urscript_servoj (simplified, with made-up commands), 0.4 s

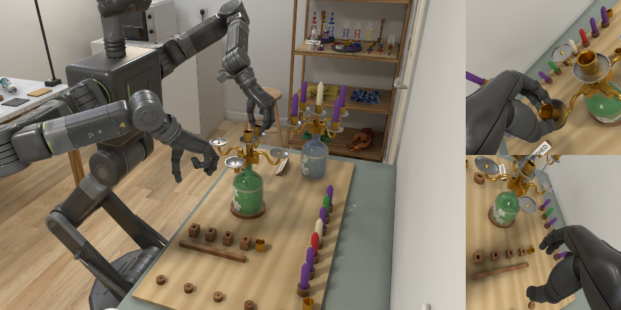R joints 116 79 -100 117 108 -64 -13, 400 -282 1054, 0 -1 -100, 64 77 0, 64, tips 15 7 125, 24 86 126, 6 86 126, -10 41 66, -21 39 60. L joints 127 38 -120 121 73 -54 76, 453 92 1027, -1 -4 -100, -97 26 -1, 18, tips 14 -27 124, 24 -62 125, 6 -58 124, -9 -41 58, -21 -41 53. Torso joints 287. Base. Camera 805 -1046 1571, -32 82 -48, 93 36 -2
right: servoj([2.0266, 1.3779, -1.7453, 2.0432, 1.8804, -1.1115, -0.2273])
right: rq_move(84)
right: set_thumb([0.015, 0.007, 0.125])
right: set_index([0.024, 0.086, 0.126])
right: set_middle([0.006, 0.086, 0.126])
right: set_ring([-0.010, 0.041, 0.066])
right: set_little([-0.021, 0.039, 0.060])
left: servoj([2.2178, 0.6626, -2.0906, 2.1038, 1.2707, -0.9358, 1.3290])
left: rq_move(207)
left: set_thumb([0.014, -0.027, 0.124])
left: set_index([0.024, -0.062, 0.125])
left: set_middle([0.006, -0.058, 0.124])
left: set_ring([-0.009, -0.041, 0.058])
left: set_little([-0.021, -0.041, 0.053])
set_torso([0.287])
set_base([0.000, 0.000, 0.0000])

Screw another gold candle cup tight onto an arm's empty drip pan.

right: servoj([2.0296, 1.3770, -1.7432, 2.0434, 1.8812, -1.1150, -0.2254])
right: rq_move(83)
right: set_ring([-0.010, 0.041, 0.065])
left: servoj([2.0876, 0.8058, -1.9905, 1.9739, 1.7071, -0.7049, 0.2590])
left: rq_move(246)
left: set_thumb([0.018, -0.043, 0.120])
left: set_index([0.022, -0.050, 0.121])
left: set_middle([0.006, -0.052, 0.122])
left: set_ring([-0.010, -0.042, 0.057])
left: set_little([-0.021, -0.042, 0.051])
set_torso([0.286])
set_base([0.000, 0.000, -0.0001])
